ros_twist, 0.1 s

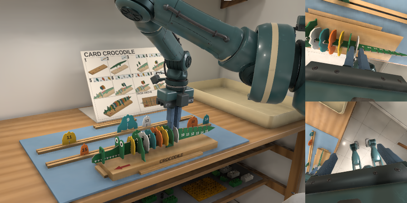R 415 39 329, 0 0 -100, 0 -100 0, 110. L 206 444 103, 1 1 -100, 75 -66 0, 12. Base. Camera -684 311 469, 93 21 -31, 24 -97 4

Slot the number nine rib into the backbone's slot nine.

right_twist: {linear: {x: 0.000, y: 0.000, z: 0.000}, angular: {x: 0.00, y: 0.00, z: 0.00}}
right_gripper: {position: 0.110}
left_twist: {linear: {x: 0.000, y: 0.000, z: 0.090}, angular: {x: 0.00, y: 0.00, z: 0.00}}
left_gripper: {position: 0.012}
cmd_vel: {linear: {x: 0.000, y: 0.000}, angular: {z: 0.00}}
